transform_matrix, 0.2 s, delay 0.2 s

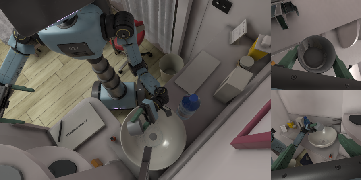R 406 -112 549, 12 94 -30, 99 -13 1, 110. L 469 279 349, 75 -58 33, -53 -23 81, 77. Camera 574 364 1134, -33 -11 -94, 2 99 -12
right matrix: 0.033 0.992 0.124 0.406 0.303 -0.128 0.944 -0.112 0.952 0.007 -0.305 0.549; gripper: 0.110
left matrix: 0.394 -0.534 0.748 0.469 0.783 -0.231 -0.578 0.279 0.481 0.813 0.327 0.349; gripper: 0.077

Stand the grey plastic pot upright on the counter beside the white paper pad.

left matrix: 0.262 -0.478 0.839 0.415 0.691 -0.513 -0.508 0.316 0.673 0.713 0.196 0.333; gripper: 0.072
